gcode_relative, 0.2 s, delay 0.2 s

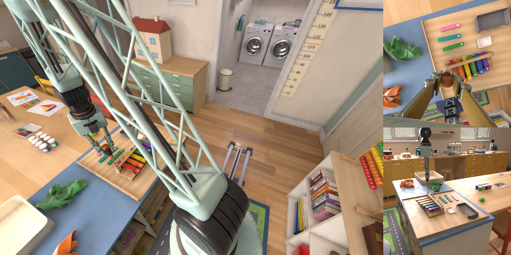R 644 -116 1007, 1 0 -100, -40 -92 0, 31. Camera 17 136 1648, 32 -65 -69, -90 -44 0

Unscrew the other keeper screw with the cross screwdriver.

G91 G1 X0.0 Y0.1 Z2.8 A0.2 B0.0 C-3.4 S0.4
